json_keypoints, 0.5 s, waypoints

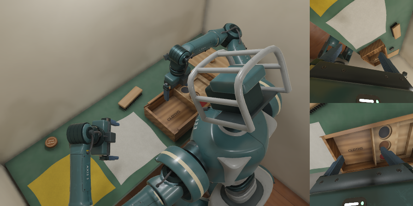R 343 -83 137, 0 0 -100, 0 -100 0, 110. L 309 277 183, 3 -49 -87, 67 -63 39, 110. Base. Camera -132 481 1013, 45 -41 -80, -69 -72 -2
{"right": {"points": [342.6, -82.9, 257.1, 342.7, -17.9, 137.1, 342.7, -147.9, 137.1]}, "left": {"points": [304.9, 336.0, 286.8, 352.4, 235.5, 207.7, 265.5, 318.0, 157.4]}, "base": [0.0, 0.0, 0.000]}

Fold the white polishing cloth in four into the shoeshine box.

{"right": {"points": [342.5, -83.0, 256.8, 342.5, -18.0, 136.8, 342.5, -148.0, 136.8]}, "left": {"points": [324.4, 292.0, 295.1, 365.0, 204.7, 198.3, 276.7, 294.9, 167.3]}, "base": [-0.2, 0.0, 0.000]}
